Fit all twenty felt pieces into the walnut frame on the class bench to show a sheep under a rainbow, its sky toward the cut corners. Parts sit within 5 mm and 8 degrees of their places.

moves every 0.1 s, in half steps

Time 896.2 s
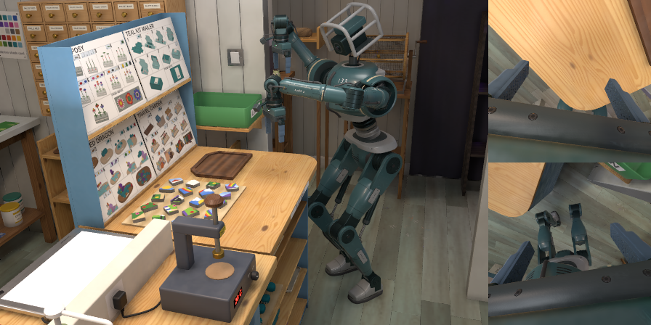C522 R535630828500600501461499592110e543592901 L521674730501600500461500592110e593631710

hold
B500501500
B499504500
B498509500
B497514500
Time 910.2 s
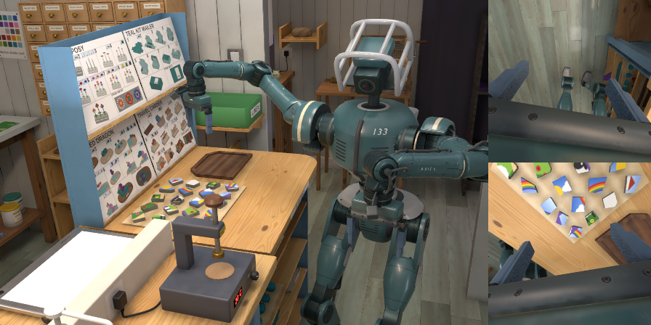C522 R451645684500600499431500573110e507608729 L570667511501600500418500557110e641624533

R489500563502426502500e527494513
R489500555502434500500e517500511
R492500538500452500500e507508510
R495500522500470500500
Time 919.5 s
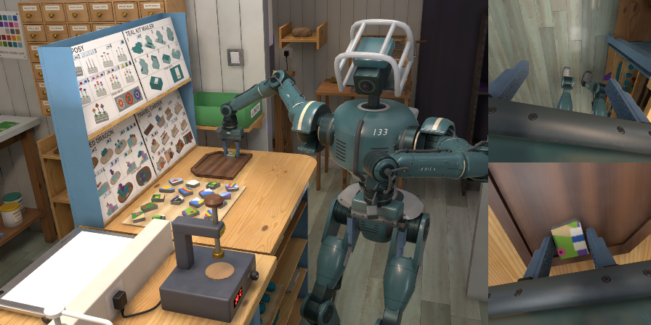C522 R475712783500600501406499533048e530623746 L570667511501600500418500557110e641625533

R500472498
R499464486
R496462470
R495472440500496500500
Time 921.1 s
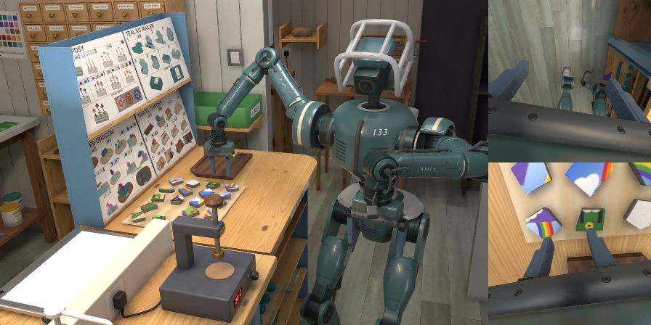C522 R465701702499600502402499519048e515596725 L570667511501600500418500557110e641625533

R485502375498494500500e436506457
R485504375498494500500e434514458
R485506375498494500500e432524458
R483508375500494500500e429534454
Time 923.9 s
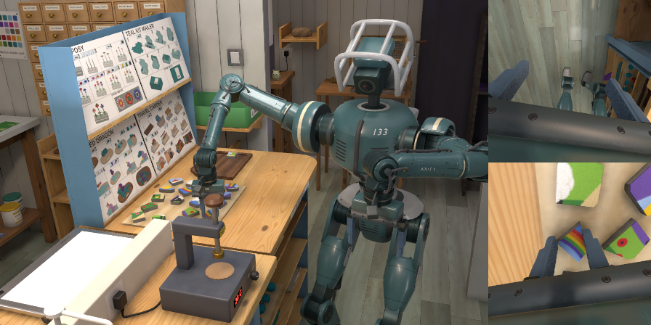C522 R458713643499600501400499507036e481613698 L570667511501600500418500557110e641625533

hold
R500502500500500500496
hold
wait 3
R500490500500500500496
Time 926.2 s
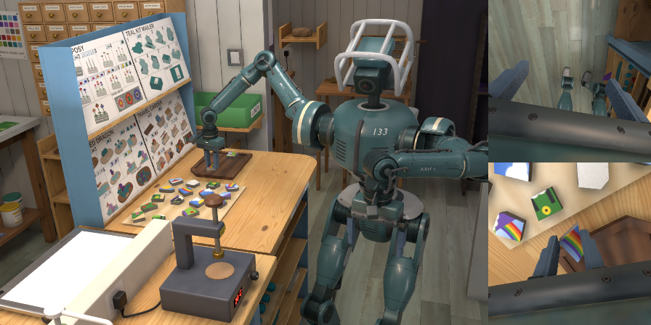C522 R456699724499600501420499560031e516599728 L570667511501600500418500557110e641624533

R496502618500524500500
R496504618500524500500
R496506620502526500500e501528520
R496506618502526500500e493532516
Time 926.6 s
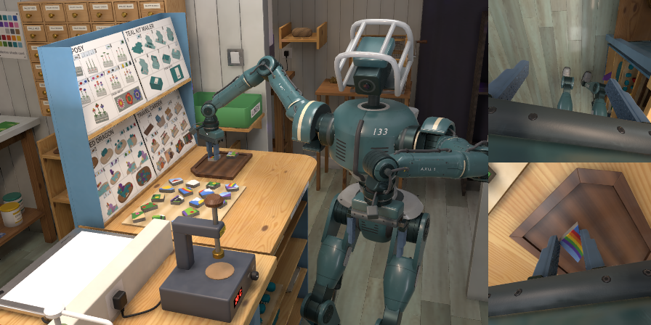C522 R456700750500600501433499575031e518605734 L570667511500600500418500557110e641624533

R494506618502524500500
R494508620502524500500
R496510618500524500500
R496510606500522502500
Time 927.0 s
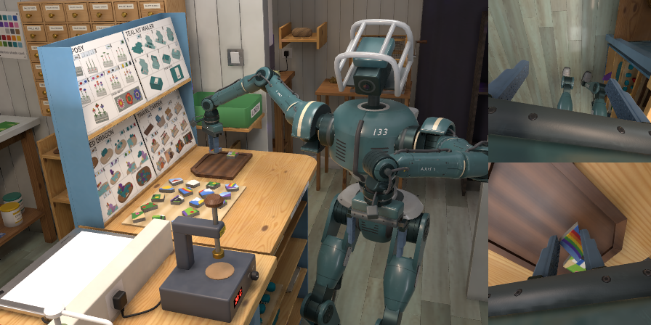C522 R456702775500600500448500585031e515617738 L570667511500600500418500557110e641625533

R495510594502520502500e477574515
R496512568502514500500e478568509
R498514542502508500500e484550505
R499510520502504500500
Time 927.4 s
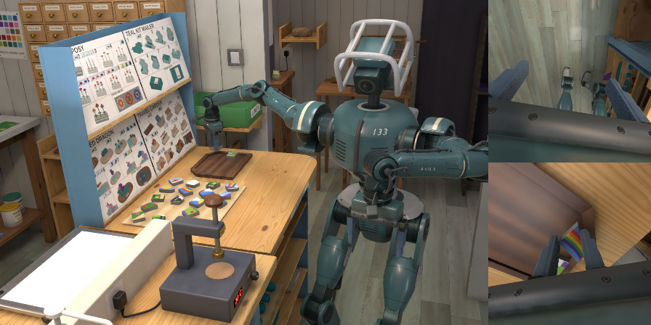C522 R456704789500600501456499590031e511631740 L570667511501600500418500557110e641625533

hold
hold
R500506498
R500512496500502500500
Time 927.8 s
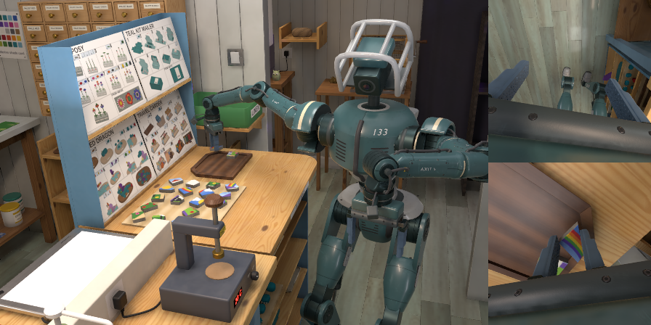C522 R456705788500600501456499590031e511632740 L570667511501600500418500557110e641625533

R500516496
R500516498
R500516500
R498518500
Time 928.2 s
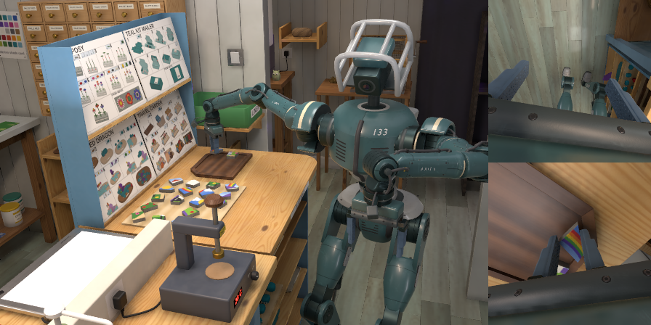C522 R456709788500600501457499590031e510633741 L570667511501600500418500557110e641625533

R498516500
R500512504
R500508504
R500506502500500500514e504512504
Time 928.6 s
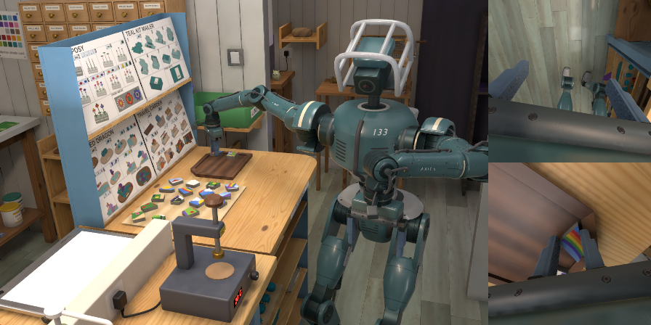C522 R455712789500600501457499590031e510636741 L570667511501600500418500557110e641625533

hold
hold
hold
hold
hold
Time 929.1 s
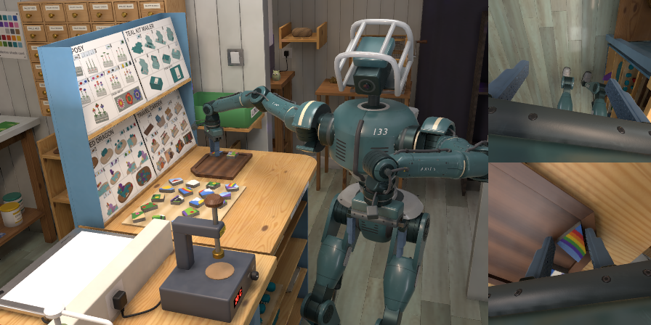C522 R455712789500600501457499590045e510637741 L570667511501600500418500557110e641624533

R500486500
R500472498
R495460488500506500500
R487454475500516500514
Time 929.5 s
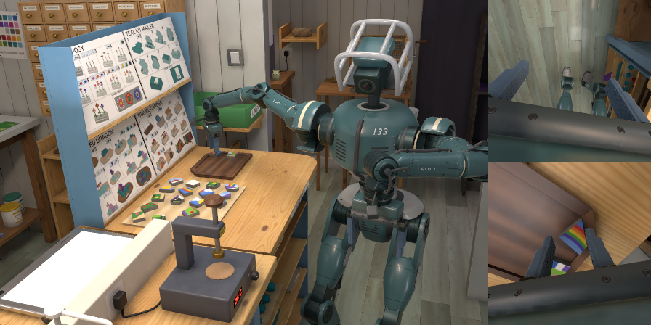C522 R455706788500600501458499591045e511633741 L570667511501600500418500557110e641624533

R473464451500532500500
R462478428500546500500
R453488410500556500500e479458477
R449492403500564500500e468462470
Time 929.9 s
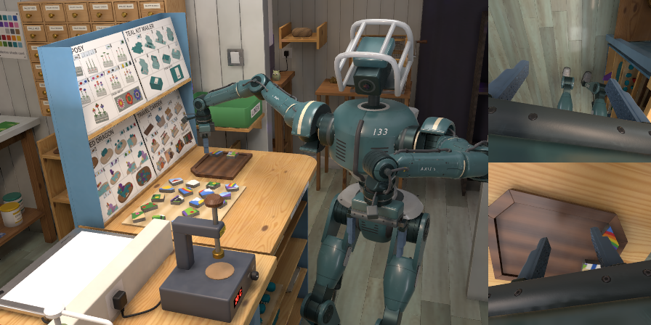C522 R446700771500600502495498600059e510623738 L570667511501600500418500557110e641624533

R444496399498566500500e464472466
R444498399498566500500
R446502399498566500500
R446504399500568500500
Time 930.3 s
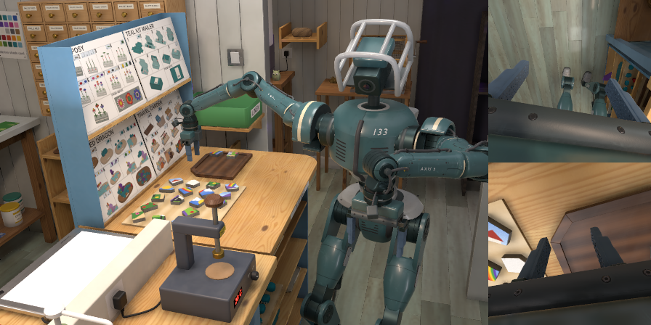C522 R433700749500600502543498590059e501619730 L570667511501600500418500557110e641624533

R447506401500566500500
R445508401498566500500
R449512409498562502500
R458514422500554502500e464516468
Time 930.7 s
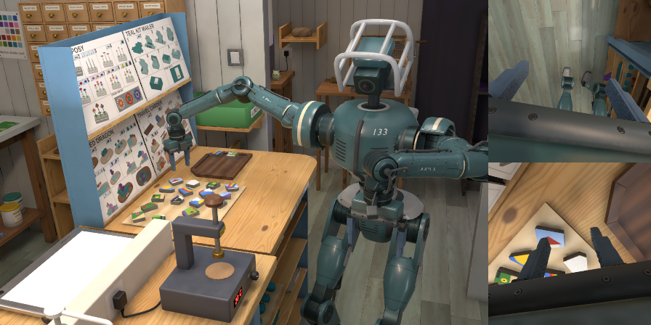C522 R421702728500600502579499561059e493621723 L570667511501600500418500557110e641625533

R469518444500538500500
R480520465498524500500
R491514484
R498504496500502502500
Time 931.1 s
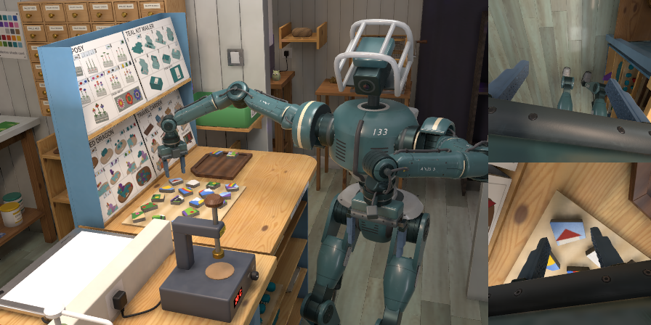C522 R418705721500600501588499548059e488625719 L570667511501600500418500557110e641625533

hold
hold
R500512498
R498522496
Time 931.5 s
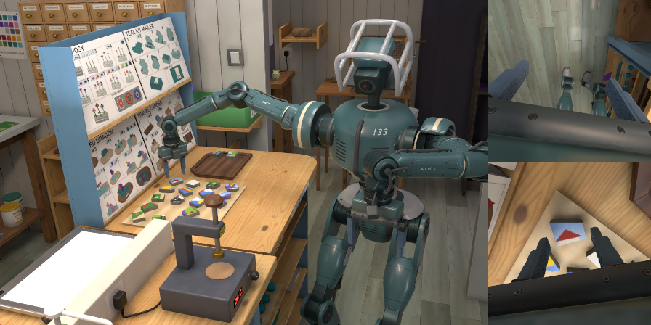C522 R418707721500600501588500548059e488625719 L570667511501600500418500557110e641625533

R498528498
R500526500
R500520500
R500512500
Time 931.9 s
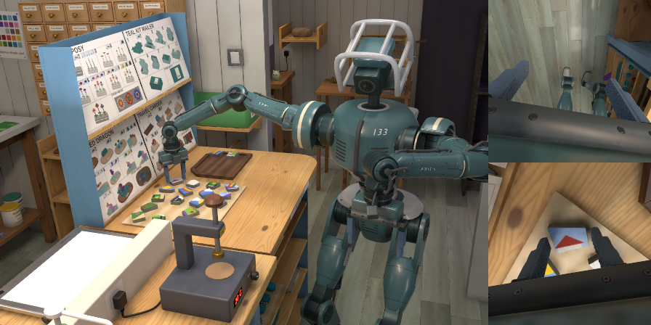C522 R418711721500600501587500548059e487628719 L570667511501600500418500557110e641625533

R500506500
hold
hold
R500500500500500500485
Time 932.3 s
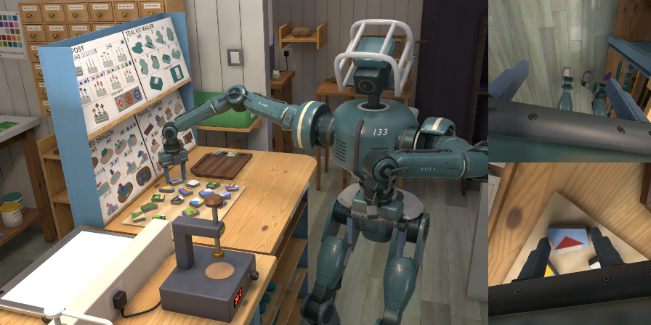C522 R418712721500600501587500548059e487629719 L570667511501600500418500557110e641625533

hold
hold
hold
hold
hold
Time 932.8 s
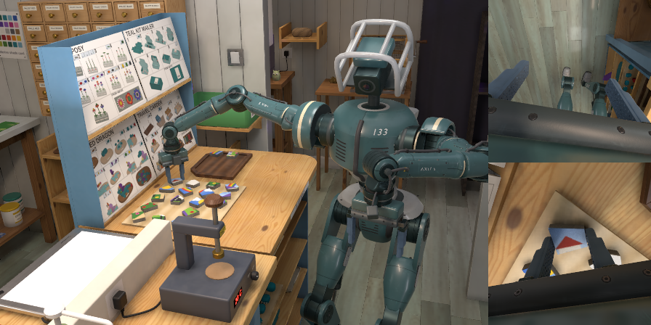C522 R418712721500600501587500548045e487629719 L570667511501600500418500557110e641625533

R500500500500500500497
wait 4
R500488500500500500496
R500474502
R507454512500496500500
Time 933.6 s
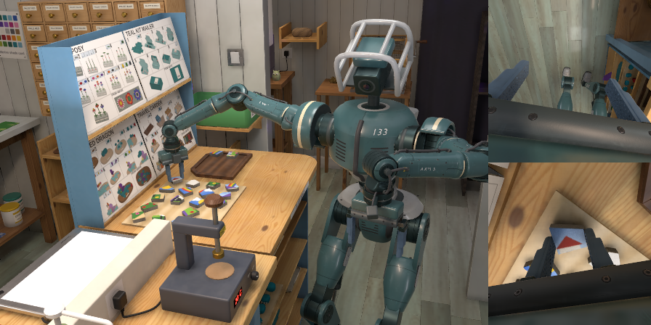C522 R418709721500600502588500548043e487627719 L570667511501600500418500557110e641625533

R517442525500492500496
R535454548500486500500
R550474569500478500500
R561488585500474500506
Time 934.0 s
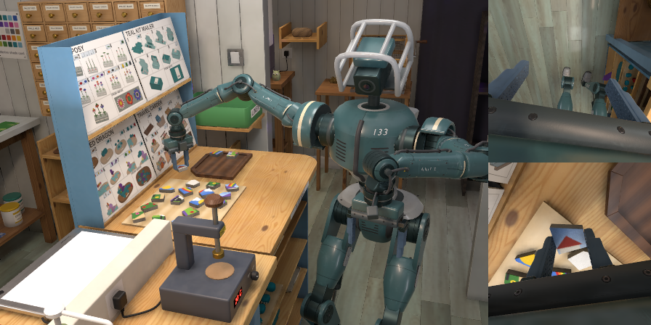C522 R423701729499600502583500555042e494618723 L570667511501600500418500557110e641625533

R567490597500472500500
R569492598500470498500
R570496600500468498500
R569500598502468498500e546496532
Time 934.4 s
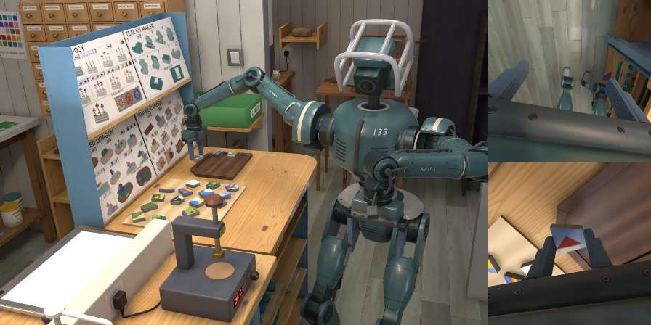C522 R440699752499600501567500574042e506615732 L570667511500600500418500557110e641625533

R570502600502470500500e546500530
R568504601500470500500
R567508599500470500500
R563510591502472500500
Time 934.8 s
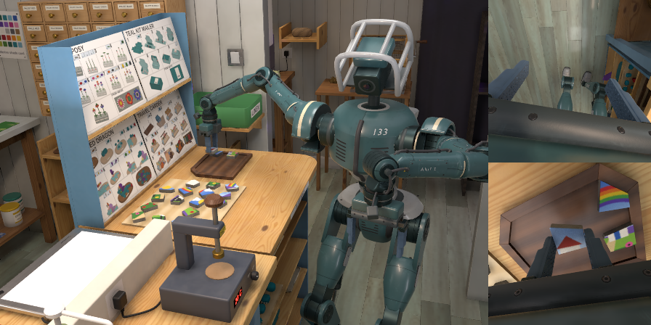C522 R456700774500600501549500587042e516617739 L570667511501600500418500557110e641625533

R556512579502476500500
R539518556502482498500
R524520535502490498500
R509512516
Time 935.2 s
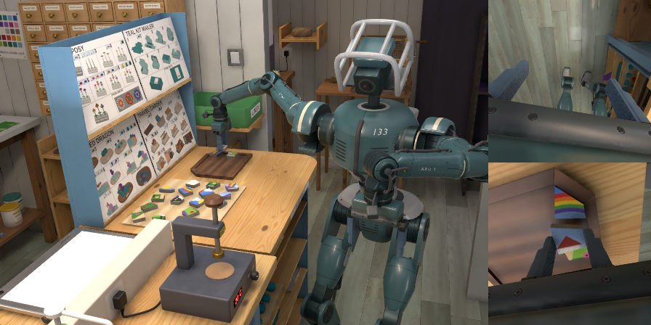C522 R465703786500600501537499593042e520623743 L570667511500600500418500557110e641625533

R502504504500498500500
hold
hold
R498506498
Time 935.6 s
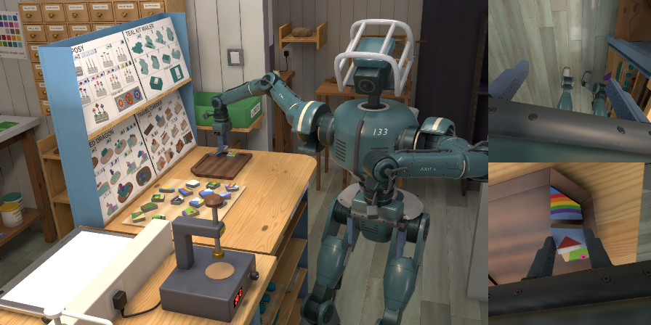C522 R466704787500600501535499594042e521624743 L570667511501600500418500557110e641625533

R498514494
R500518496
R500516498
R500518500
